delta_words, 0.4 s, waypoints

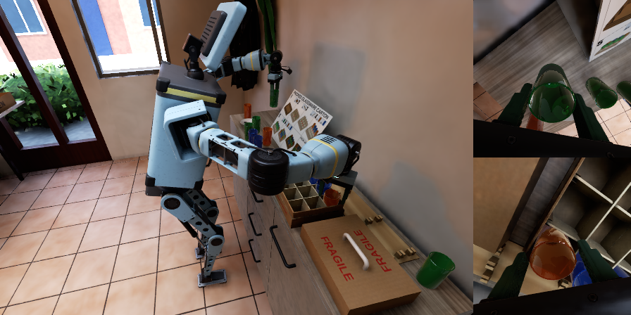R 330 594 614, 0 100 0, -82 0 57, 70. L 223 467 1424, 0 100 0, -56 0 -83, 55. Base. Camera 689, -2 56 83, 100 3 0

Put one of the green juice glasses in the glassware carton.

R right 20 up 30 tipaway 0 open 12 L left 20 up 20 near 90 ccw 1 close 8 B500500500
